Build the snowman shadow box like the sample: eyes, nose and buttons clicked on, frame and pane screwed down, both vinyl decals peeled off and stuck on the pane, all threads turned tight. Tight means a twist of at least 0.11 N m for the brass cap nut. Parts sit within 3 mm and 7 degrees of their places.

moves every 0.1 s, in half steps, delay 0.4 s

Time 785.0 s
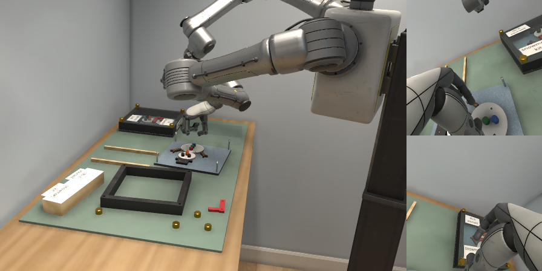C520 R478606647500600500416500554014t516529622i518572624m507547580r490544571e560500665 L500638623498599513599500511014t516471622i518428623m507453580r489456571e492568541

B496499500
B485494500
B470489500
B459485499
B455483499
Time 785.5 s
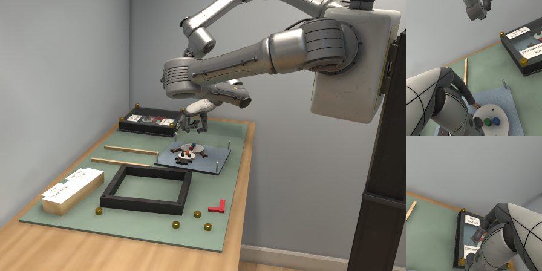C520 R478606647500600500416500554014t516529622i518572624m507547580r490544571e561500665 L500637623498599512599500511013t516470622i518428623m507453580r489456571e492567540

B458484499
B467488499
B483494500
hold
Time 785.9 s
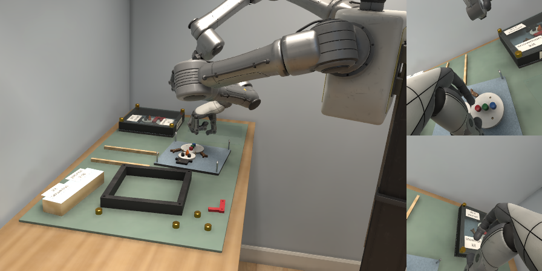C520 R493606645500600500416500554014t516529622i518572624m507547580r490544571e578499663 L515636621498599513599500511013t516470622i518428623m507453580r489456571e509567538

hold
hold
hold
hold
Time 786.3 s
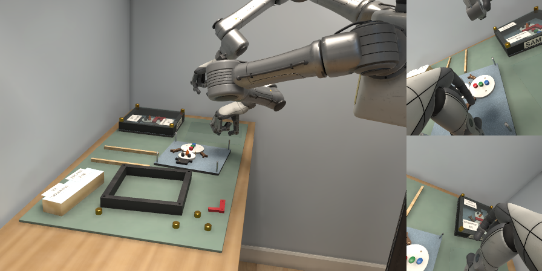C520 R507605644499600500416500554014t516529622i518572624m507547580r490544571e587501661 L529636619498599512599501510013t516470622i518428623m507453580r489456571e519567537

hold
hold
hold
hold
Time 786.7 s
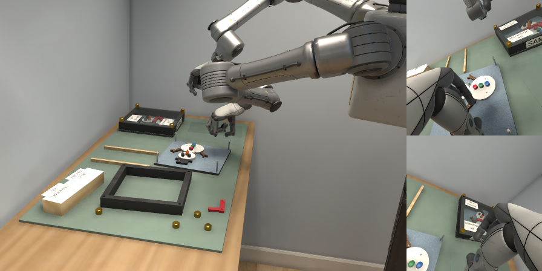C520 R505606644500600500416500554014t516529622i518572624m507547580r490544571e587500662 L527637619498599512599500511013t516470622i518428623m507453580r489456571e518567537

L501498495t500501500i500499500
R499496494500502500500 L502498476t499504500i499496500
R493496492 L501500453t499508500i499493500
R493498492500502500500 L498502434500502500500t498510500i499490500
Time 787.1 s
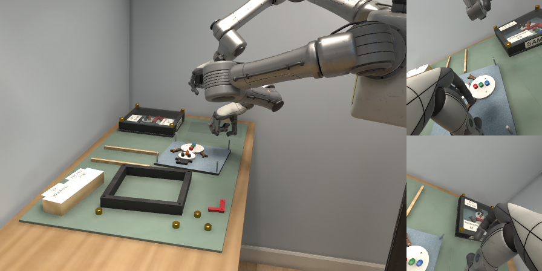C520 R505606644500600500416500554014t516529622i518572624m507547580r490544571e587500662 L527637619498599512599500510013t516470622i518428623m507453580r489456571e519567537

L495506415500504500500t498509502i499491502e472496433
L493508397500504500500e470496413
L495510385500504500500i500498501e473496402
L496514377498504501500e478496395
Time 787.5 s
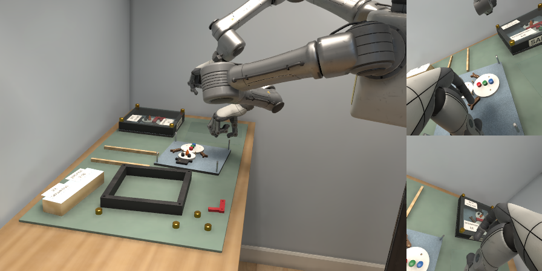C520 R504606643500600499416500555014t516529622i518572624m507547580r490544571e586501661 L527637613498599512599501510021t515476622i517423624m507453580r489456571e516568529

L494514374498506501500e484492389
L494516374498506501500e490490383
L494516374498504501500e497486384
L495516376500504500500e505480381
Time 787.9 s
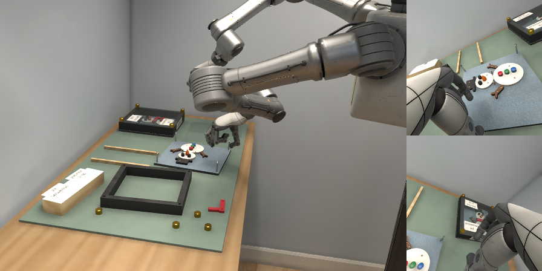C520 R504606643500600499417500555014t516529622i518572624m507547580r490544571e586501661 L525639590498599513600501507032t514483624i516416625m507453580r489456571e510567508

R502498499 L495516376500506500500e513474379
L495516376498506501500e520470380
L494514378498504501500e527466387
L495510387500504500500e532460396
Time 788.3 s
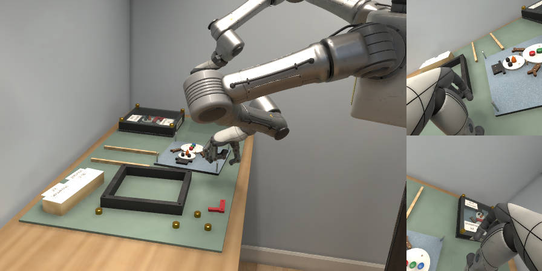C520 R504606643500600499417500555014t516529622i518572624m507547580r490544571e586501661 L524642562498599513600502503032t514483624i516416625m507453580r489456571e509564482

L496508398500504500500e535460405
L498506413e534464423
L498504429498502501500e529468439
L497504444e523474456
